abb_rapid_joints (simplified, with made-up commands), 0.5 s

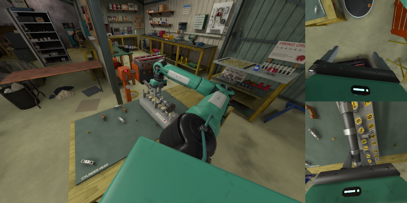R joints 115 113 -102 108 -92 101 35, 316 -662 234, 4 6 -100, -62 -78 -8, 24. L joints 160 55 -115 110 -43 110 -91, 377 295 574, -1 0 -100, -57 82 1, 110. Torso joints 720. Base. Head -66 38. Camera 89 -82 663, 32 -71 -62, -91 -41 0
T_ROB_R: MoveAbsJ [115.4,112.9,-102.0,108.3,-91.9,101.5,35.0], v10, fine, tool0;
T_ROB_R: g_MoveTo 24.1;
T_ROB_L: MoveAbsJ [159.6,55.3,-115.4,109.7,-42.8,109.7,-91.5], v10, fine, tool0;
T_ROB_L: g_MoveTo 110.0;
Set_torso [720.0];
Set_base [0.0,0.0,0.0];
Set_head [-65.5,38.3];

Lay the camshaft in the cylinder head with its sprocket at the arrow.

T_ROB_R: MoveAbsJ [110.0,117.9,-103.3,108.4,-93.2,95.1,22.2], v150, fine, tool0;
T_ROB_R: g_MoveTo 0.3;
T_ROB_L: MoveAbsJ [159.6,55.4,-115.4,109.8,-43.0,109.7,-91.6], v10, fine, tool0;
Set_base [-0.2,-0.1,0.0];
Set_head [-65.4,38.3];
